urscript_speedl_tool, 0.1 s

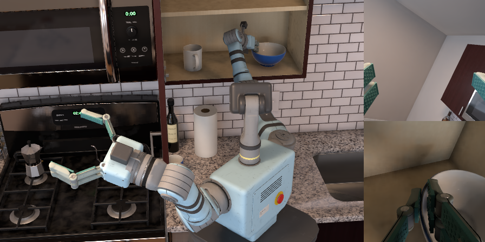R 285 892 2118, 47 49 73, 88 -18 -44, 8. L -244 548 864, -92 -30 25, 36 -44 82, 120. Camera 1435, -2 51 86, 100 3 0

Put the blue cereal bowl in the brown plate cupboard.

speedl(in_tool([0.000, 0.000, 0.000, 0.00, 0.00, 0.00]), a=5) # right
rq_move(178) # right
speedl(in_tool([0.000, 0.000, 0.000, 0.00, 0.00, 0.00]), a=5) # left
rq_move(0) # left
